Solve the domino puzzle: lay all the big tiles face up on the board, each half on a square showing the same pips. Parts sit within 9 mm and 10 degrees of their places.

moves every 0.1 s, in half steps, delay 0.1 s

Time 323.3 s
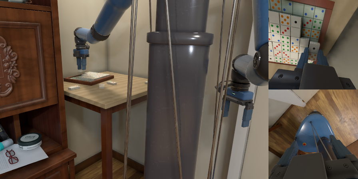C515 R601586443500600500536500407094e580515367 L411562591500600500411500546028e454500523

hold
hold
L500508500
L502516498
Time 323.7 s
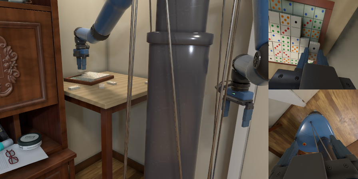C515 R601586443500600500536500407094e580515367 L411562591500600500411500546028e454500523

L500512500
L500506500
hold
hold
hold
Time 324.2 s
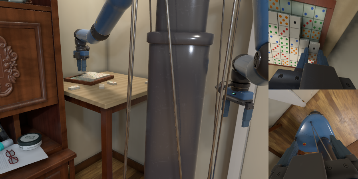C515 R601586443500600500536500407094e580515367 L411564591500600500411500546028e454500524

L500504500
L500508498500498500500
L500512498
L500514500
L502512500
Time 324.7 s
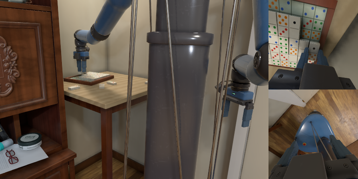C515 R601586443500600500536500407094e580515367 L411566591500600500411500545028e454500524

L504508500
L506508502
L504506502500500500510
L502504502500500500506
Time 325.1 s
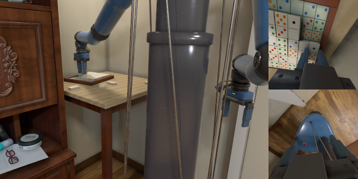C515 R601586443500600500536500407094e580515367 L412568591500600500411500545028e454500524

L500500500
hold
hold
hold
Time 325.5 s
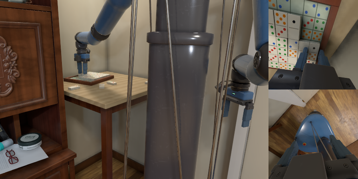C515 R601586443500600500536500407094e580515367 L412569591500600500411500545038e454499524

L500498500
L500490500
L498482498
L489484487500502500500
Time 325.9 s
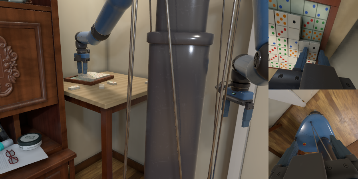C515 R601586443500600500536500407094e580515367 L412568591500600500411500545034e454500524

L476490470500504500507
L457496451500508500500
L439496434500510500500
L426498417500512500500
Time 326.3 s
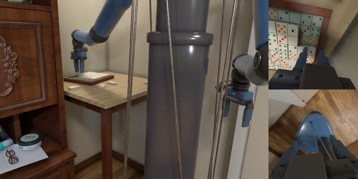C515 R601586443500600500536500407094e580515367 L406566585500600500412500548034e453503519

L420500407500514500500
L420504407498514500500
L426508413498512500500
L439512432500510500500
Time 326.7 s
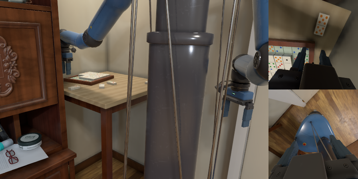C515 R601586443500600500536500407094e580515367 L389566565500600500418500557041e446508509

L455518451500506500500
L474520472
L491518489500502502500
L500512498
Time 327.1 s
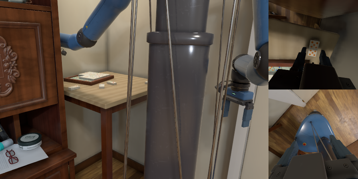C515 R601586443500600500536500407094e580515367 L379570553500600500421500561041e441507503

L500508502
L500502502
hold
hold
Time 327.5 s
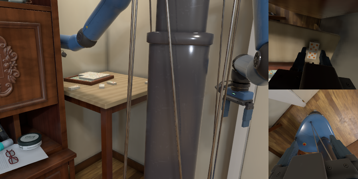C515 R601586443500600500536500407094e580515367 L379572553500600500421500561041e441508503

L500506500
L500512500500500500495
L500510500
L500506500500500500483
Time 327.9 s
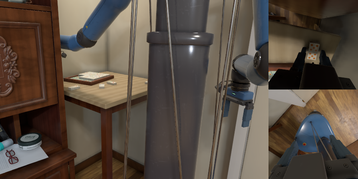C515 R601586443500600500536500407094e580515367 L379573553500600500421500561041e441507503

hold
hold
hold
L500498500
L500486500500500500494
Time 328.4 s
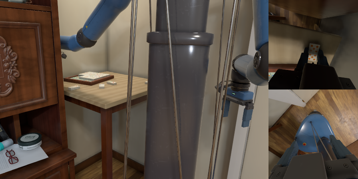C515 R601586443500600500536500407094e580515367 L379574553500600500421500561028e441507503

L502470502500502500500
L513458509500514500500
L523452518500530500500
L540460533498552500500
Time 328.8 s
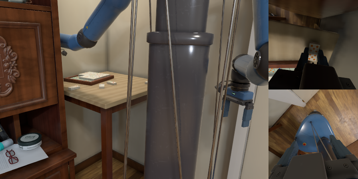C515 R601586443500600500536500407094e580515367 L380568554500600500424500565028e442508504

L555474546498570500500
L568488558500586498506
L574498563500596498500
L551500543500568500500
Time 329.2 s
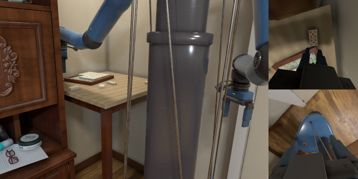C515 R601586443500600500536500407094e580515367 L391562564500600500466500594022e448510508

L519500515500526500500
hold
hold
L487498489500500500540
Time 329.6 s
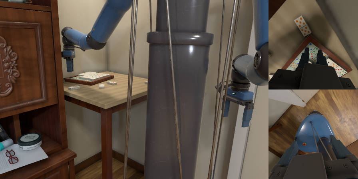C515 R601586443500600500536500407094e580515367 L398562570500600500496500600025e451510510

L472498476500500500540
L453498459500500500540
L438500448500500500527
L441500450
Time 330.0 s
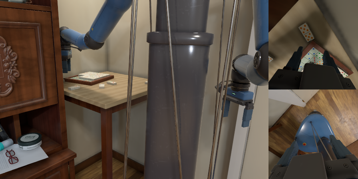C515 R601586443500600500536500407094e580515367 L392562564500600500496500600068e448510508

L453500461
L474498478
L491498491500500500500
hold
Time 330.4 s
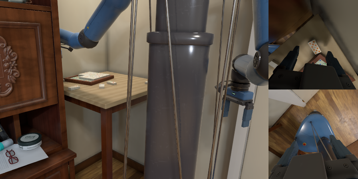C515 R601586443500600500536500407094e580515367 L382562556500600500496500600080e443508504

L500500500
hold
hold
L500502500500490500500
